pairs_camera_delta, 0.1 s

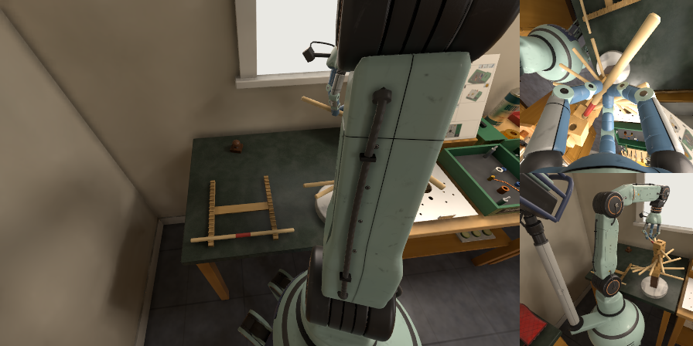R 192 -157 549, -3 82 57, 61 -44 66, 5, tips 0 -14 145, 5 6 142, -6 7 143. Base. Head -52 51. Camera 682, 0 -63 -78

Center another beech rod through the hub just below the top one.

position x=+12 y=+7 z=-6 rotation rx=-0.1 ry=+0.1 rz=-0.2 grip=-5 thumb thumb_x=+0 thumb_y=+16 thumb_z=-9 index index_x=-11 index_y=-10 index_z=-9 middle middle_x=+11 middle_y=-10 middle_z=-9
